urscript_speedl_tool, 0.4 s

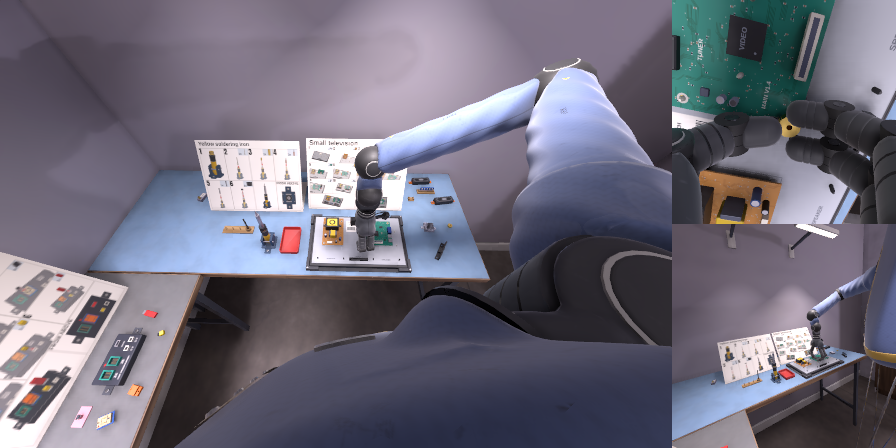R 98 751 456, 1 100 -1, 15 -1 -99, 3, tips 0 -13 158, 15 11 159, -15 13 159. Base. Head -22 54. Camera 1575, 0 81 58, 100 0 0

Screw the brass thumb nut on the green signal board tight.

speedl(in_tool([0.007, 0.003, 0.001, -0.03, -0.01, 1.81]), a=5)
rq_move(255)
set_thumb([0.000, 0.000, 0.000])
set_index([0.000, 0.000, 0.000])
set_middle([0.000, 0.000, 0.000])
set_base([0.000, 0.000, 0.000])
set_head([0.00, 0.00])
